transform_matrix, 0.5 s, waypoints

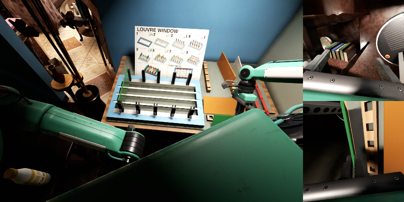R 259 -554 93, -50 27 -82, 72 -39 -57, 6. L 298 65 90, 16 46 -87, -66 -61 -44, 110. Base. Head -24 56. Camera 120 -33 712, 52 -22 -83, -40 -92 0
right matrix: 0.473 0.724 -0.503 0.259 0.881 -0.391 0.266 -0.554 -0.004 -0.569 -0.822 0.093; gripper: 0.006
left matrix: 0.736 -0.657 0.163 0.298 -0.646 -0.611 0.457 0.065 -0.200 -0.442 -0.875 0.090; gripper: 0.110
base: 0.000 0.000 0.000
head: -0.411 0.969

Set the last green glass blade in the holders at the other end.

right matrix: 0.471 0.874 -0.118 0.240 0.882 -0.469 0.052 -0.545 -0.010 -0.128 -0.992 0.117; gripper: 0.000
left matrix: 0.737 -0.656 0.163 0.298 -0.646 -0.612 0.457 0.065 -0.200 -0.442 -0.875 0.090
head: -0.412 0.968
